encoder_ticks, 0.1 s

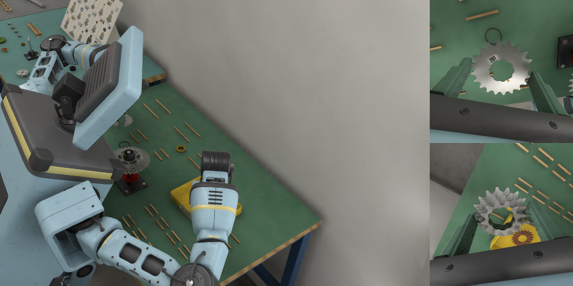R joints 130 69 -75 124 108 -108 7, 391 -321 202, -1 0 -100, -78 62 1, 74. L joints 133 64 -87 131 -74 99 48, 371 274 151, -6 3 -100, -34 -94 0, 82. Torso joints 347. Base. Camera -87 -1011 1192, 43 63 -65, 86 -51 7
3532,2836,1199,3464,3272,821,2129,74,3567,2781,1057,3543,1203,3180,2598,82,347,0,0,2048

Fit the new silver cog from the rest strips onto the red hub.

3533,2837,1199,3465,3273,821,2129,63,3587,2643,1075,3541,1239,3158,2672,70,347,0,0,2048
